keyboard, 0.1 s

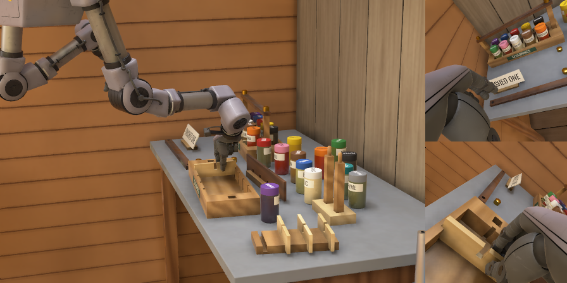R 16 533 1839, 0 100 10, -23 -10 97, 2, tips 15 39 124, 21 56 125, 5 55 125, -12 43 55, -28 40 51. L -325 321 2131, 0 100 0, -81 0 -59, 96, tips 15 12 123, 26 -105 124, 5 -106 125, -16 -106 122, -40 -102 103. Base. Camera 588, -1 24 97, 100 3 0

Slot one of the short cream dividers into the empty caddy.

R> f3 x2
